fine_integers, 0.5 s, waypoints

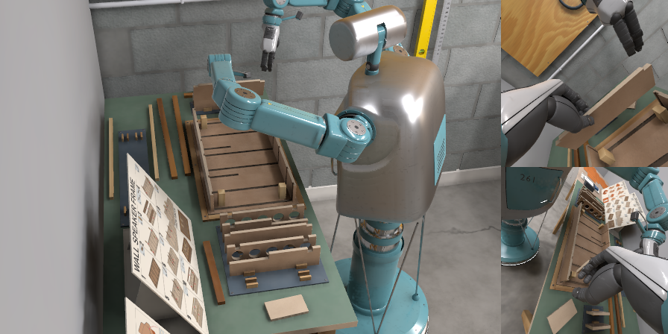R 490 -170 199, 8 -17 -98, -13 97 -18, 20, tips 15 29 124, 21 64 126, 4 65 125. L 600 -11 181, 15 -26 -95, -53 80 -30, 3, tips 15 -39 124, 20 -56 125, 4 -56 125. Base. Camera -214 1570 1197, 32 -72 -61, -91 -41 1
48976,-16988,19943,-2164,30493,-2681,2005,1521,2935,12428,2066,6428,12553,408,6451,12494,59953,-1083,18052,-8697,29096,-4548,252,1497,-3872,12400,1978,-5618,12528,413,-5628,12495,0,0,0

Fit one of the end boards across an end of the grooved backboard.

52102,-9796,21141,-7608,29204,-3671,2029,1478,2953,12382,2063,6434,12551,413,6414,12522,60661,-2583,16447,-8851,28930,-4773,0,1846,-7172,10703,1977,-3314,11351,476,-4477,11917,-24,-9,3
